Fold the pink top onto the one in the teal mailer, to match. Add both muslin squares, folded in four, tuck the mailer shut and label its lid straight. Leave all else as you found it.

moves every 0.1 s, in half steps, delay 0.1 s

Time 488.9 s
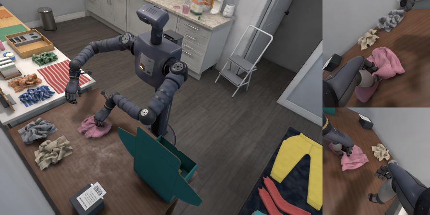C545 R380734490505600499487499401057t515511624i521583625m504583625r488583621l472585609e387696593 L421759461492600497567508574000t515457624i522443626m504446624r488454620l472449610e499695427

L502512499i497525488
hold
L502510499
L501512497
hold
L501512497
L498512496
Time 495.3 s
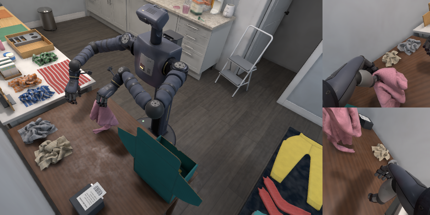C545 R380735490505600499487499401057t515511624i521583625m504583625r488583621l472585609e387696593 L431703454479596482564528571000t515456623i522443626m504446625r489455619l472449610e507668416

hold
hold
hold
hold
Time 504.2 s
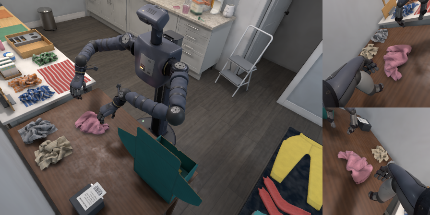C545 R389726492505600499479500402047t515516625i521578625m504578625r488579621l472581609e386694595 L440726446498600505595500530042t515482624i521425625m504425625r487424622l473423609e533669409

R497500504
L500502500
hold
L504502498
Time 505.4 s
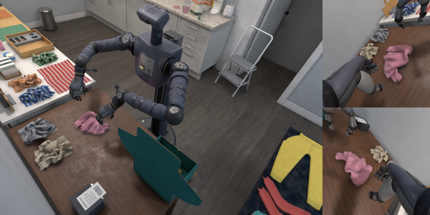C545 R389728487507600498476500403042t515518625i521575625m504575625r488576621l472577609e386695592 L436729447497600507594500534039t515480624i521425625m504426625r487425622l473424609e531670410

R482544420497518490500t500505499i500498500m500499500 L431546492507482505500t501483496i500510498m500506499e443528515
R484542420496518493500t501513497i500494499m500497499 L435544495507482505500t499507502i500498501m500501501e446530518
R486542424496518493500t500504499i500498500m500499500 L437542496507482505500t500507501
R485542422496518493500t500496500i500501500 L435542495507482505500
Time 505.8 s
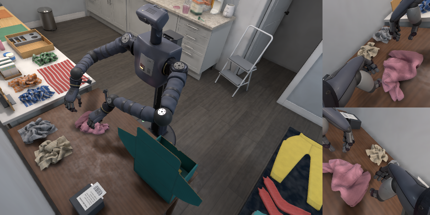C545 R385739468514599494462500408026t516529623i521569625m504571625r488573621l472575609e388706572 L419739445493599513588500547030t515474624i521429625m504429625r487427622l473425609e516679414

R485542427496516493500t499492502 L438542493507484505500m500499500
R490526454498510496500 L462526495504490504500
L488508499501496502500t500501500
R503496501498502501500
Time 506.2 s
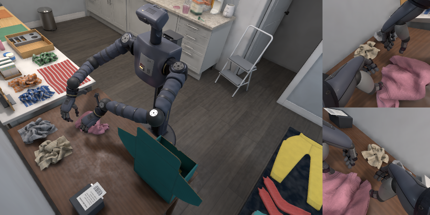C545 R382745457518598492455501411036t515521625i521572625m504572625r488573621l472575609e391709563 L410746444490598516584500554035t515478624i521428626m504428625r487427622l473425609e510684418

R502498504
hold
hold
R497500499 L497500499
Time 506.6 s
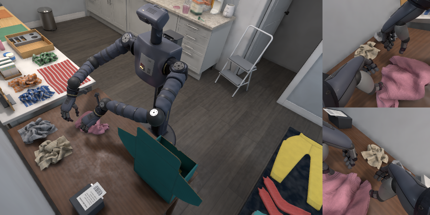C545 R383744457517598492454500411036t515521625i521572625m504572625r488573621l472575609e391710563 L410745444489598516584500554035t515478624i521428626m504428625r487427622l473425609e509684418

R496500502 L498498501
hold
hold
hold
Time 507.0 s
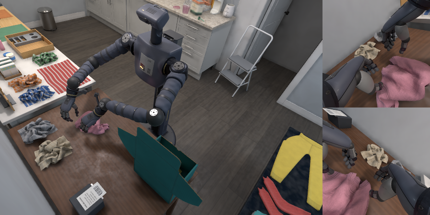C545 R382744458517598492454500411036t515521625i521572625m504572625r488573621l472575609e391710563 L410745444489598516584500554035t515478624i521428626m504428625r487427622l473425609e509684418

R503516496 L498516501
R504532496501500502500 L499532503499500498500
R507538496502500504500 L499540503
R505536497 L500538500497500499500e492512506
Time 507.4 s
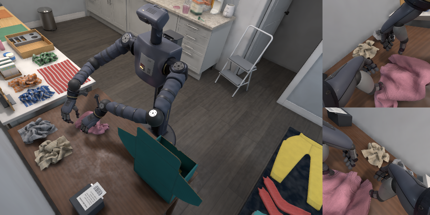C545 R383749457516598492454500411036t515521625i521572625m504572625r488573621l472575609e392711562 L409750445490598515584500554035t515478624i521428626m504428625r487427622l473425609e509686419

R505536497502500504500 L501540502496500497500
R507534496 L498534501
R504520498 L500522500
R502506499
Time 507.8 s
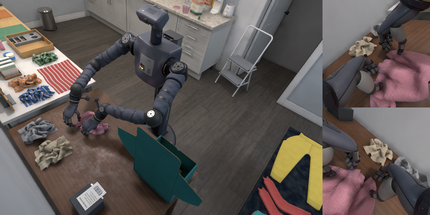C545 R384756456515599493454501411036t515521625i521572625m504572625r488573621l472575609e394714562 L409758445491599514584500554035t515478624i521428626m504428625r487427622l473425609e507690421

hold
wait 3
L501500502
R501498502
hold
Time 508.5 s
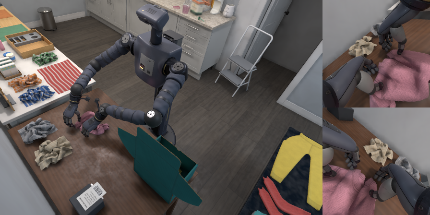C545 R384756456514599493454500411036t515521625i521572625m504572625r488573621l472575609e394714562 L409758445491599514584500554035t515478624i521428626m504428625r487427622l473425609e507690421

hold
hold
Rt500507499i500496500m500495500r500495500l500495500 Lt500495500i500506500m500505500r500505500l500505500
hold
Ri500496500m500495500r500495500l500495500 Li500507500m500505500r500505500l500505500
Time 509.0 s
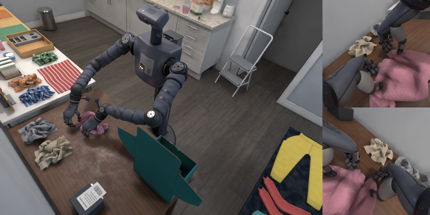C545 R384756456514599493454500411031t515524624i521570625m504569625r488570621l472572609e394714562 L409758445491599514584500554031t515476624i521431626m504431625r487430622l473428609e507690421

Rt500504500i500496500m500495500r500495500l500495500 Lt500496500i500507500m500505500r500505500l500505500
Ri500496500m500495500r500495500l500495500 Li500507500m500505500r500505500l500505500
Rt500503500i500496500m500495500r500495500l500495500 Lt500496500i500507499m500505500r500505500l500505500
Rt500503500i500496500m500495500r500495500l500495500 Lt500496500i500507499m500505500r500505500l500505500
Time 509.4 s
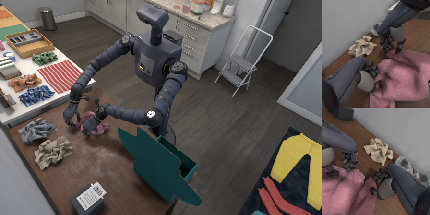C545 R384756456514599493454500411019t515530624i521565625m504562625r488563621l472565609e394714562 L409758445491599514584500554017t515471624i521440626m504438625r487437622l473435609e507690421

Rt500503500i500496500m500495500r500495500l500495500 Lt500496500i500506500m500505500r500505500l500505500
Rt500503500i500496500m500495500r500495500l500495500 Lt500496500i500505500m500505500r500505500l500505500
Rt500504500i500496500m500495500r500495500l501495500 Lt499496500i500505500m500506500r500505500l500505500
Rt500504500i500496500m500495500r500495500l501495500 Lt499496500i500506499m500506500r500505500l500505500
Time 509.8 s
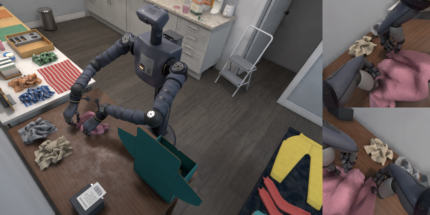C545 R384756456514599493454500411010t515533624i521560625m504556625r488557622l472559609e394714562 L409758445491599514584500554006t515467624i521447626m504444626r487443622l473441609e507690421

Rt500504500i500496500m500495500r500495500l500495500 Lt500495500i500505499m500506500r500505500l500505500
Rt500504500i500496500m500495500r500495500l500495500 Lt500495500i500505499m500506500r500506500l500505500
Rt500504500i500496500m500495500r500495500l500495500 Lt500495500m500506500r500506500l500505500
Rt500504500i500495500m500495500r500495500l500495500 Lt500494500r500505500l500505500
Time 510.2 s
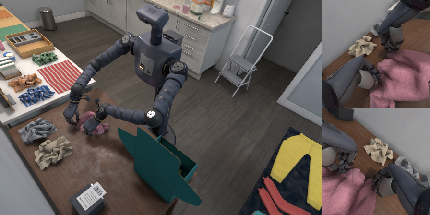C545 R384756456514599493454500411000t515538624i521555625m504550626r488551622l472553609e394714562 L409758445491599514584500554000t515462625i521451625m504451626r487450622l472447609e507690421

Rt500504500i500495500 Lt500494499
Rt500504500i500495500 Lt500492499
Rt500505500i500495499 Lt500492499m500501499
Rt500506500i500495499
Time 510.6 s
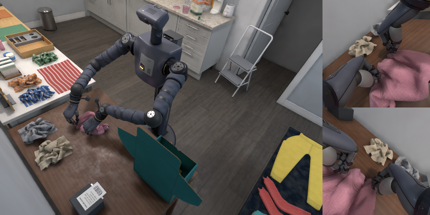C545 R384756456514599493454500411000t515540625i521551626m504548626r488547622l472549609e394714562 L409758445491599514584500554000t514461625i521451625m504453626r487453622l473451609e507690421

Rt500507499 Lt501490496i499505498m500503498
Rt501516494i499491497m500495498 Lt503474488i498514494m501507496
Rt504533485i497482492m501491495 Lt506461478i497522489m502511493
Rt506546473i496474486m502487492 Lt507458474i498525487m502513493
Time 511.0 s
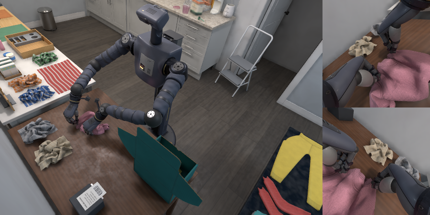C545 R384756456514599493454500411000t514544625i522550626m504547626r488547622l472549609e394714562 L409758445491599514584500554000t513456624i518449626m503453625r487453622l473451609e507690421

Rt507544474 Lm502512493
Rt507541475 Lt507463476
Lt507465477
Rt508539476
Lt507464477
hold
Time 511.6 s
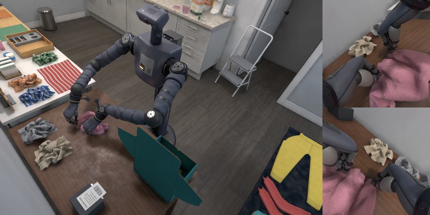C545 R384756456514599493454500411000t513549623i522549625m503547626r488547622l472549609e394714562 L409758445491599514584500554000t514452623i522450626m504454625r487453622l473451609e507690421

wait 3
R500486500 L501486497
R498472501 L501472497
R496466502 L500464496
R497468504499498503500 L500464496
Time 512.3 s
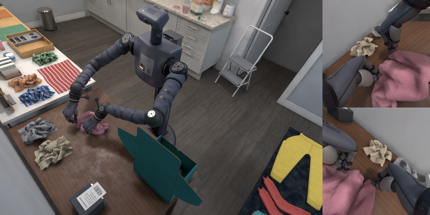C545 R384752457514599493454500411000t513549623i522549625m503547626r488547622l472549609e393713562 L410753444491599514584500554000t514452623i522450626m504454625r487453622l473451609e508688420

R496468502e487482502 L502466495
R498468501500500500500 L503468496t501505502i499501500m500496500r500496500l500498500
R496468502t502494501i499501500m501504500r500504500l500504500 L500466496i499500500l500496500
R497470504 L500470496499500498500
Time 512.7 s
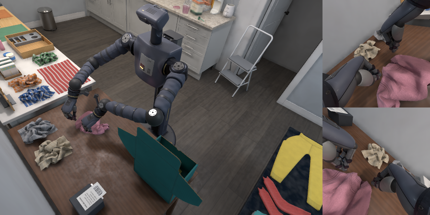C545 R383745457514599493455500411000t513548624i522551626m503547625r488548622l472550609e391709562 L410746443491599514584500554000t515455624i522447626m504451625r487450622l473449609e508684418

R499480503r500503500 L501480497t501496499i498505498m500499500l500498500
Rt501505497i499494498m500500499 Lt501492497i499507497m500501499
Rt502512495i499491497m500498499 Lt501493497i499506498
Rt501509496i500493497m500499499 Lt501496498i500504498
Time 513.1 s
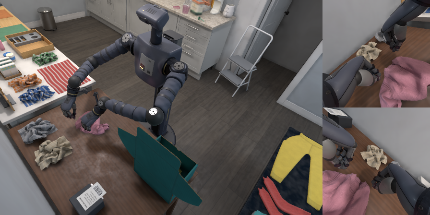C545 R383742457514599493455500411000t514546623i522552626m503549625r488551622l472553609e390709562 L410743443492599513584500554000t514455624i522447626m504450625r487449622l473447609e508683418

Rt501501499i500497499m500501500 Lt501499499i499503499m501500500
R500500500t501499500i500498500 Li500503499
Rt500500499 Lt500497499m500501500
Lt500497499
hold
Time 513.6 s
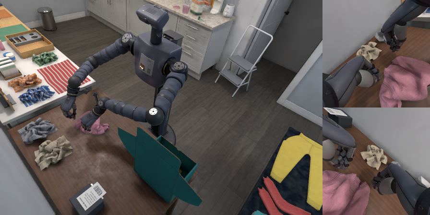C545 R383742457514599493455500411000t514545623i522552626m503550625r488551622l472553609e390709562 L410743443492599513584500554000t515456624i522448626m504450625r487449622l473447609e508683418

Lt500498499
hold
hold
Rt500502499 Lt500497499
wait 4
Rt500502499i501500500
hold
Rt500501499
hold
hold
hold
Rt500502500m500499500
hold
R500500500 L500500500500498500500t500498499i500502499
R499504498508506494500t500496501i500506502m500505501r499506501l499505501 L502504499500492500500t500503500i500497500m500495500r500495500l499495501
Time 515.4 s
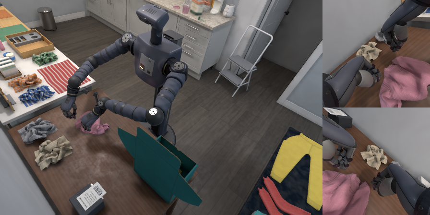C545 R383742457514599493455500411000t513543623i523550626m503550625r488551622l472553609e390709562 L410743443492599513584500554000t514457624i522448626m504451625r487449622l473447609e508683418

R499508494518510487500t500482501i501517502m499513501r500512501l498513501 L504508500501484497500t500515501i501486502m500484502r500485501l498486501e493502504
R498510492521512483500t500472501i501527501m499525501r500521500l500522501 L505510502501480497500t500524501i500480501m499479502r500481500l499483500e489502505
R498510492522514482500t500476500i500523500m501519500 L504510500501478497500t500521500i499481499m500481500r501486499l500486499
R499510494523516484500i499516498m501515499r500510499l501511499 L505510502503478496500r500490499l501491499
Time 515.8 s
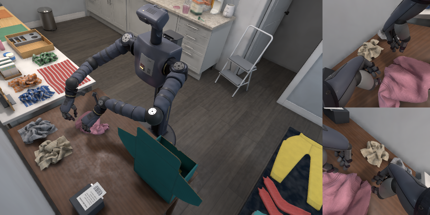C545 R383744457524597503449515415031t513523624i524569629m502568626r488567622l471570611e390707554 L411745443492599513577498564025t515474625i523433627m503433627r487433622l471432610e506684419

R499510494523514484500t501495500i498506498r500508499l501507498 L505508502503478496500r500494500l501493499
R499512494522514482500r500506500l501505499 L505510502501480497500t500501500
R499512494521514483500t501501500 L505512502501480497500
R497510495521514485500 L505510502503478496500i500501500l500499500
